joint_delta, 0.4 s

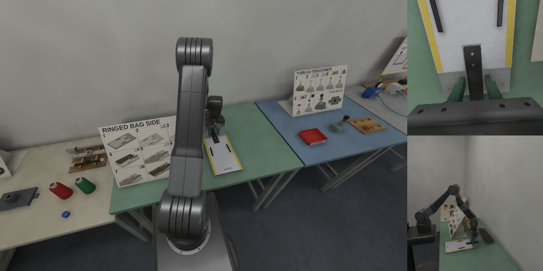R joints 20 55 82 0 43 160, 540 -242 23, 0 0 -100, 0 100 0, 40. Torso joints 529. Base. Head -14 47. Camera -91 -21 721, 66 -16 -73, -24 -97 0

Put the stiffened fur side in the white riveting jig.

R489458493501548462504 B500500500 E500500
